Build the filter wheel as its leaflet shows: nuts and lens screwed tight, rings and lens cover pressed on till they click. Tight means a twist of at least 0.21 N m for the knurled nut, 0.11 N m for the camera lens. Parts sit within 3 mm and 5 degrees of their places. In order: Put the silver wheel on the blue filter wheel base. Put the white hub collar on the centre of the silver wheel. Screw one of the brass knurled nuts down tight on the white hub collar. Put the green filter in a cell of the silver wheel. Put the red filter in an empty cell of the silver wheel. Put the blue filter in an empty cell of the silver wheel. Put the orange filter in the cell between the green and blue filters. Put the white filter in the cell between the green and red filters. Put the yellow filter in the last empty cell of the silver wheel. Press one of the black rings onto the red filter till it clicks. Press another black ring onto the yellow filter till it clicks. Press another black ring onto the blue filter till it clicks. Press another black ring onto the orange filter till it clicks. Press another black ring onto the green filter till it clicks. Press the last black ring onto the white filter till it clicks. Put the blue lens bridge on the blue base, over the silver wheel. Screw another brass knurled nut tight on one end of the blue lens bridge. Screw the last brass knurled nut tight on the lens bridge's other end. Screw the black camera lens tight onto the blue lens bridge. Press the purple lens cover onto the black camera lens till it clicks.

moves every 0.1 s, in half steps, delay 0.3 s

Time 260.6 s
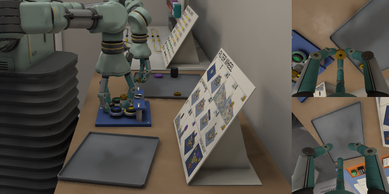C519 R478602530500600500554500416046t500469646i527516647m473515646e419537492 L495620648500600500509500600024t500521646i517490646m484491646e481559720

L499484425
L499492443
L498496463
hold
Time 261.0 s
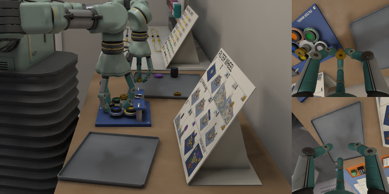C519 R478603530500600500554500416046t500469646i527516647m473515646e419537492 L495616634500600500496500600024t500521646i517490646m484491646e487557704

hold
L498498501
hold
hold
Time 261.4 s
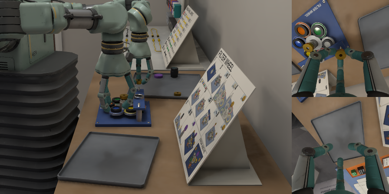C519 R478602530500600500554500416046t500469646i527516647m473515646e419537492 L495616629500600500495500600024t500521646i517490646m484491646e489557699

hold
hold
L500498504
hold
L498498505
L497498504
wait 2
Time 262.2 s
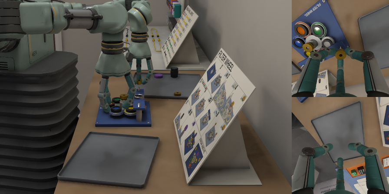C519 R478602530500600500554500416046t500469646i527516647m473515646e419537492 L495616630500600500495500600024t500521646i517490646m484491646e488557700

L498498501
L496502502
L496508502
L496510502
L496512502
L496512502
L496512502
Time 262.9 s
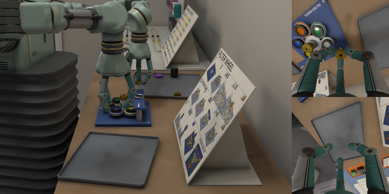C519 R478602530500600500554500416046t500469646i527516647m473515646e419537492 L495617630500600500495500600024t500521646i517490646m484491646e489558700

L498512501
L498510501
L498512501
L499510503
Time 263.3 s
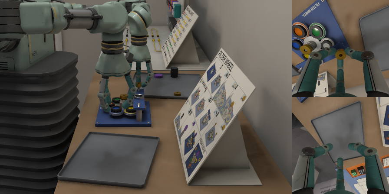C519 R478602530500600500554500416046t500469646i527516647m473515646e419537492 L494620630500600500495500600024t500521646i517490646m484491646e489560700

hold
L498496501
hold
Lt500487494i486510492
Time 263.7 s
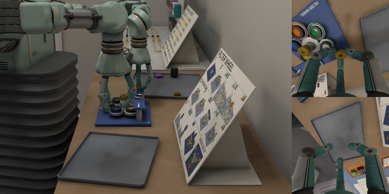C519 R478602530500600500554500416046t500469646i527516647m473515646e419537492 L495621630500600500495500600024t500521646i517490646m484491646e489561700

hold
hold
L498498501
L498498501499514498500t500485493i483512491m516509492
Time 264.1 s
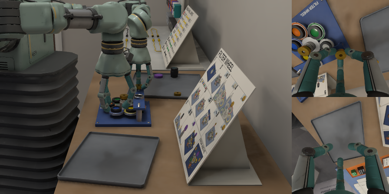C519 R478602530500600500554500416046t500469646i527516647m473515646e419537492 L495621630500600500495500600024t500521646i517490646m484491646e489561700

L498498501499556498500t500484493i482512490m517510491
L496498502500602500500
L496498502500632500500
L496498502500644500500
L496498502500648500500
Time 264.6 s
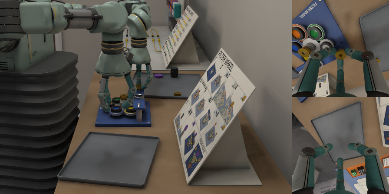C519 R478602530500600500554500416046t500469646i527516647m473515646e419537492 L494621630500600500511500599023t500521646i517490646m484491646e489559700

L497498504500650500500
L499498503499650498500
L499498503499648498500
L499498503499648498500
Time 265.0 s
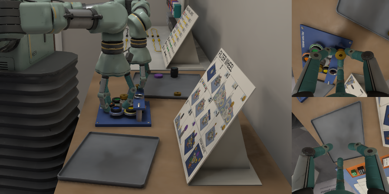C519 R478602530500600500554500416046t500469646i527516647m473515646e419537492 L494621630500600500580500560023t500521646i517490646m484491646e488554699

L499498503502648499500
L499498503502648499500
L499498503502648499500i483514490m518510490
L499498503500650500500
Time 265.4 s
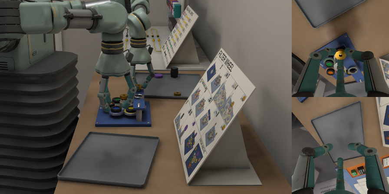C519 R478602530500600500554500416046t500469646i527516647m473515646e419537492 L494621630500600500595500469023t500520646i516489647m483491646e488549699

L499498503500650500500
L499498503500650500500
L501498502499648498500
L501498502500648500500
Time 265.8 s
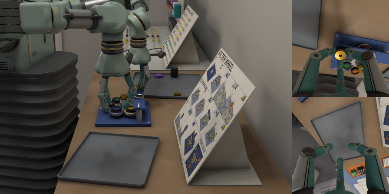C519 R478602530500600500554500416046t500469646i527516647m473515646e419537492 L494621630500600500549500413023t500520646i517490647m484491646e487545698

L501498502500648500500
L500498500500648500500
L500498500500650500500
L500498500500650500500
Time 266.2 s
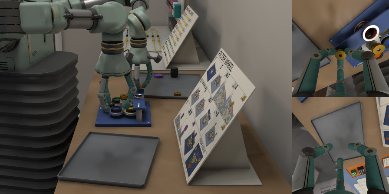C519 R478602530500600500554500416046t500469646i527516647m473515646e419537492 L494621630500600500458500409023t500520646i516490647m483491646e486541697

L500498500500650500500
L500498500500648500500
L500498500500648500500
L497498499499648498500m519509490
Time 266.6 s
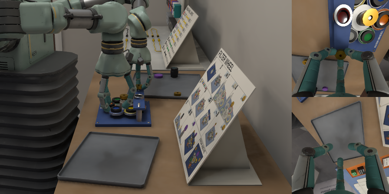C519 R478602530500600500554500416046t500469646i527516647m473515646e419537492 L495621630500600500404500472023t500521646i516490647m483491646e486539696

L497498499499634498500e497484486
L498498501499592498500
L498498501500548500500
hold
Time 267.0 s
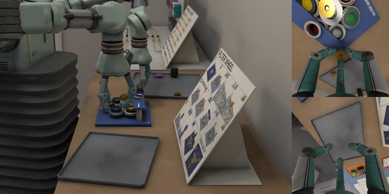C519 R478602530500600500554500416046t500469646i527516647m473515646e419537492 L495621630500600500410500544023t500521646i516490647m483491646e485536695

hold
hold
Lt500486493i485512491m516508491
L498500501500490500500t500493498i493505497m508504497
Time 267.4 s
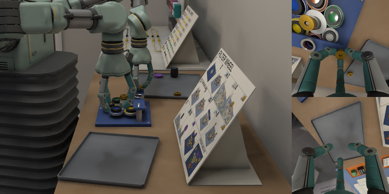C519 R478602530500600500554500416046t500469646i527516647m473515646e419537492 L495621630500600500428500569023t500521646i517490647m484491646e485535695

L498500501500454500500t500501500i501500500m499500500
L498500501500412500500t500502500i501499500m498499500
L496502502500378500500t500503500i502498500m497499500
L496502502500362500500t500503500i503498500m497498500
L497502504500358500500i503498500
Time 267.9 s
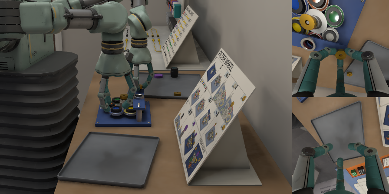C519 R478602530500600500554500416046t500469646i527516647m473515646e419537492 L495621630500600500420500559026t500523647i518490647m483490646e485535695

L497502504500356500500t500500499
L497500504500356500500i502499500m498499500
L496500502500356500500t500500499
L496498502499358498500t500501501
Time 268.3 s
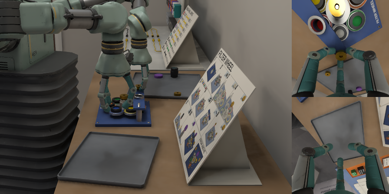C519 R478603530500600500554500416046t500469646i527516647m473515646e419537492 L495622630500600500403500477033t500526647i521488647m480488646e486538696

L498498501499358498500t500501501
L496498502498358501500m499500500
L499498503498356501500
L499498503498356501500
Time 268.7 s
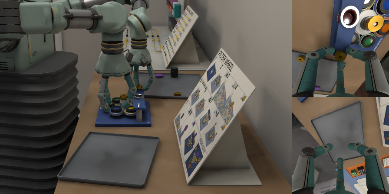C519 R478602530500600500554500416046t500469646i527516647m473515646e419537492 L495622630501600500450500413035t500526647i522487647m478487647e487541697

L499498503500356500500
L498498501500358500500
L496498502500358500500
L496498502500358500500
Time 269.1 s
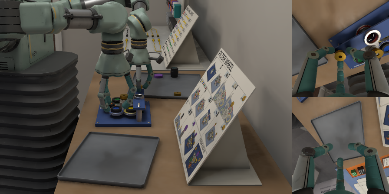C519 R478602530500600500554500416046t500469646i527516647m473515646e419537492 L495622630500600500520500402036t500526647i522487647m478487647e487545698

L497498504500356500500
L498498501500356500500
L499498503500356500500e504526503
L498498501500358500500
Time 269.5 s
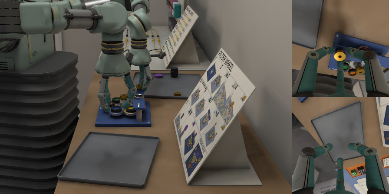C519 R478602530500600500554500416046t500469646i527516647m473515646e419537492 L494622630500600500585500447036t500526647i522487647m477487647e488550699

L499498503500358500500
L496498502500358500500
L499498503500356500500
L496498502498356501500
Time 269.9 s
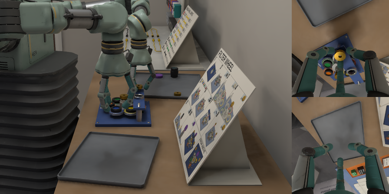C519 R478602530500600500554500416046t500469646i527516647m473515646e419537492 L495622630500600500593500535036t500526647i522487647m477487647e488554699

L499498503498356501500
L498498501500358500500
L498498501500366500500
L498498501500402500500
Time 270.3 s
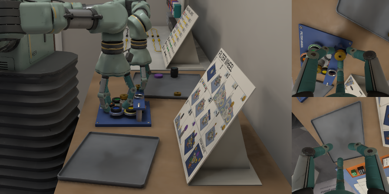C519 R478602530500600500554500416046t500469646i527516647m473515646e419537492 L495622630500600500547500588036t500526647i522487647m477487647e489559700

hold
hold
hold
hold
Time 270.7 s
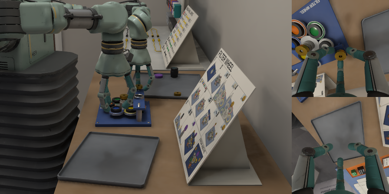C519 R478602530500600500554500416046t500469646i527516647m473515646e419537492 L495622630500600500479500598036t500526647i522487647m477487647e489564700

L496498502
Lt500494500i495503500m504502500
hold
L498498501500502500500t500494500i495503500m504502500e500492496
L499498503500504500500t500499500i494503500m504502500
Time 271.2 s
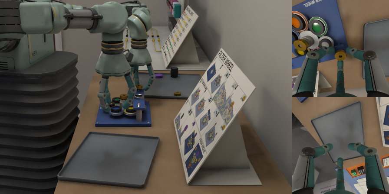C519 R478602530500600500554500416046t500469646i527516647m473515646e419537492 L495622630500600500475500597034t500525647i522488647m478488647e489564700

L498498501499528498500i499501499m504502500
L498498501499572498500t500495498i495503498m503502499
L499500503500614500500t500489496i489507494m510505495
L499498503500640500500t500484493i482511490m516508491
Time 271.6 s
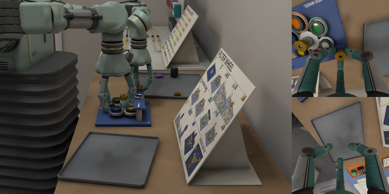C519 R478602530500600500554500416046t500469646i527516647m473515646e419537492 L494622630500600500483500599027t500522648i518489648m481490647e489563700

L499498503500648500500t500487494i485510492m513507493
L498498501499652498500
L498498501499654498500t500487494i484511491m514508492
L498498501499654498500t500485494i482512490m516509491
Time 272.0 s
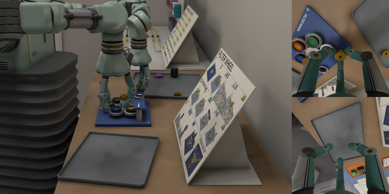C519 R478602530500600500554500416046t500469646i527516647m473515646e419537492 L494622630500600500556500583024t500520647i517489647m483490646e488558700

L498498501501654497500t500488495i486510493m513507494
L498498501502654499500
L498498501502654499500
L498498501500654500500i487511493
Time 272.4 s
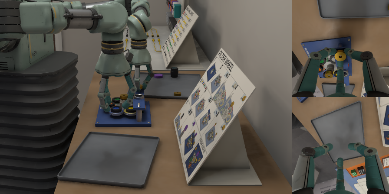C519 R478602530500600500554500416046t500469646i527516647m473515646e419537492 L494622630500600500600500509024t500520647i517489647m483490646e488553700

L498496501500654500500i485511492m514508493
L498498501500654500500t500486494i483512490m516509491
L498498501500654500500t500485493i481513489m517510490
L498498501500654500500i480514488m518511489
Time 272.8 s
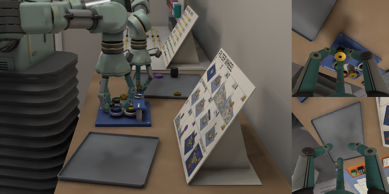C519 R478602530500600500554500416046t500469646i527516647m473515646e419537492 L494622630500600500578500437024t500520647i517490647m483490646e488548698

L498498501500654500500t500489495i487512492m513507493
L498498501500654500500t500487494i488517491m515507492
L498498501500654500500t500486493i488520490m517508491
L498498501500654500500t500484493i486520489m519510490
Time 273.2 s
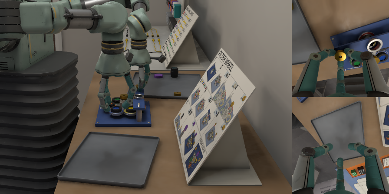C519 R478602530500600500554500416046t500469646i527516647m473515646e419537492 L494622630500600500502500400024t500520647i514486646m482491646e487544697

L498498501500654500500
L498498501500654500500
L497498499500654500500
L497498499500654500500
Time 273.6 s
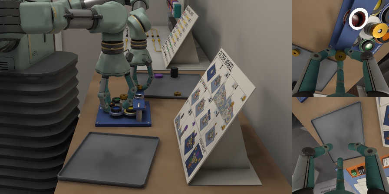C519 R478602530500600500554500416046t500469646i527516647m473515646e419537492 L495622630500600500424500434023t500520647i515488647m483490646e486541696

L497498499500654500500
L497498499502654499500t500483492i486519489
L497498499502628499500
L496498502502582499500i487519490m518509490
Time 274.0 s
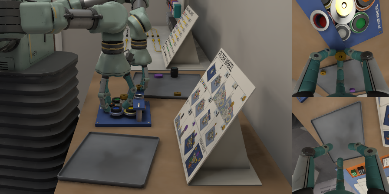C519 R478602530500600500554500416046t500469646i527516647m473515646e419537492 L495622630500600500404500527024t500521647i515489646m483490646e486538696

Li487513491m518512489
Li486510491m516515489
Li485507492m514518490
Li484506492m513519490
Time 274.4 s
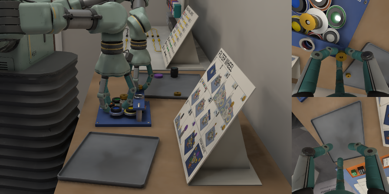C519 R478603529500600500554501416046t500469646i527516647m473515646e419537492 L494622629500600500425500567024t500522648i517497646m485486646e486536694

L497498504500500500500i484505492m512520490
hold
Li484505492m512521489
hold
Lt500484493i487504494m510519491
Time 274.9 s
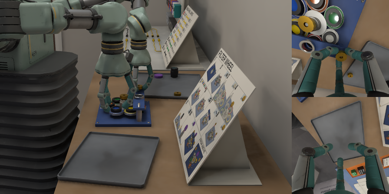C519 R478603530500600500554500416046t500469646i527516647m473515646e419537492 L494622629500600501427499568024t500522647i516496646m485486646e486536694

L498498505499496498500t500493497i494502498m505507497
L501498506499492498500t500501500i501500500m501499500
L501498506499458498500t500502500i502500500m499498500
L501498506499416498500t500503500i503499500m498498500
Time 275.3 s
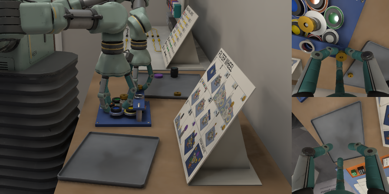C519 R478603530500600500554501416046t500469646i527516647m473515646e419537492 L494622629500600501427499568024t500522648i516495646m484487646e486536694

L498498505497380499500t500504500i503498500m496499500
L498498505497364499500t500504500i504493500m494499500
L499498503498360501500t500502499i505492500m495501500
L498496501500358500500i502494500m497502500
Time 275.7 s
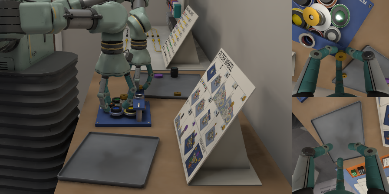C519 R478602530500600500554500416046t500469646i527516647m473515646e419537492 L494622630500600500407500538031t500525648i521495646m482485646e486537695

L498496501500356500500m498502500
L498496501500356500500
L497498504498356501500
L497498504498358501500
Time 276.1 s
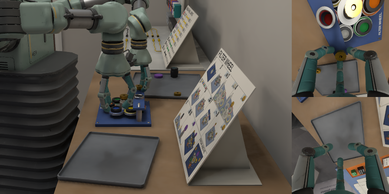C519 R478603530500600500554500416046t500469646i527516647m473515646e419537492 L495622630501600500414501450038t500527647i524487646m477486646e486540696

L497498504500358500500
L496498502500358500500
L498498501500356500500
L498498501500356500500
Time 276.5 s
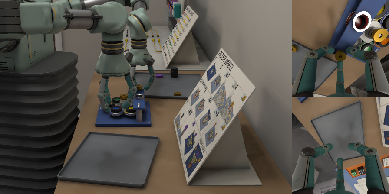C519 R478602530500600500554500416046t500469646i527516647m473515646e419537492 L494622630500600500477500403038t500527647i523487646m477486646e487544698

L498498501500356500500
L499498503500358500500e504520503
L499498503500358500500
L499498503499358498500
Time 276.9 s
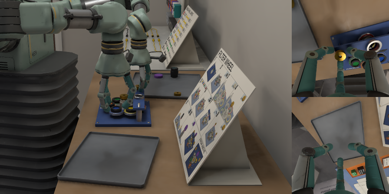C519 R478602530500600500554500416046t500469646i527516647m473515646e419537492 L495622630500600500547500412038t500527647i523487646m477486646e487548698

L496498502500356500500
L496498502500356500500
L496498502498356501500
L499498503500358500500
